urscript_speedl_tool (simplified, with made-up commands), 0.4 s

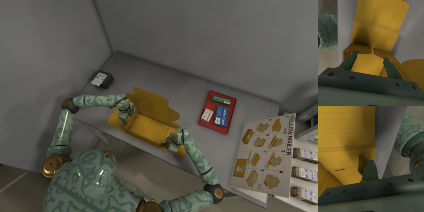R 12 990 298, -38 92 2, -22 -7 -97, 0. L -229 942 476, 1 100 1, 40 -2 92, 76. Base. Camera 1029, -3 86 51, 100 4 0

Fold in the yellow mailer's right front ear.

right: speedl(in_tool([-0.113, -0.084, 0.039, 0.00, 0.01, -0.14]), a=5)
right: rq_move(254)
left: speedl(in_tool([0.000, 0.000, 0.000, 0.00, 0.00, 0.00]), a=5)
left: rq_move(75)
set_base([0.000, 0.000, 0.000])
